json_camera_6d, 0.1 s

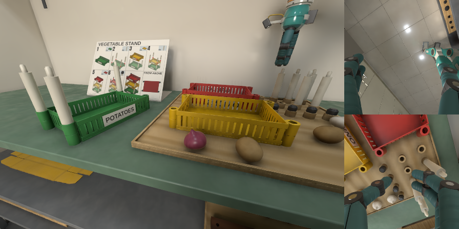R 372 -183 445, 1 91 41, 66 -32 68, 35, tips 0 -27 145, 12 26 146, -12 25 146. L -472 81 -344, 0 91 41, 74 -27 61, 126, tips 0 75 145, 12 -74 147, -12 -74 147. Base. Head -42 24. Camera 1051, 0 -91 -41
{"right": {"position": [0.372, -0.183, 0.445], "rotation": [-0.748, -0.267, 0.607, 0.663, -0.315, 0.679], "gripper": 0.035, "thumb": [0.000, -0.027, 0.145], "index": [0.012, 0.026, 0.146], "middle": [-0.012, 0.025, 0.146]}, "left": {"position": [-0.472, 0.081, -0.344], "rotation": [-0.669, -0.302, 0.679, 0.744, -0.272, 0.611], "gripper": 0.126, "thumb": [0.000, 0.075, 0.145], "index": [0.012, -0.074, 0.147], "middle": [-0.012, -0.074, 0.147]}, "base": [0.000, 0.000, 0.000], "head": [-0.733, 0.419]}

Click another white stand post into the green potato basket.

{"right": {"position": [0.415, -0.202, 0.481], "rotation": [-0.760, -0.256, 0.598, 0.650, -0.325, 0.687], "gripper": 0.036, "thumb": [0.000, -0.027, 0.145], "index": [0.012, 0.026, 0.146], "middle": [-0.012, 0.026, 0.146]}, "left": {"position": [-0.473, 0.081, -0.344], "rotation": [-0.669, -0.302, 0.679, 0.744, -0.272, 0.611], "gripper": 0.126, "thumb": [0.000, 0.075, 0.145], "index": [0.012, -0.074, 0.147], "middle": [-0.012, -0.074, 0.147]}, "base": [0.000, 0.000, 0.000], "head": [-0.733, 0.418]}
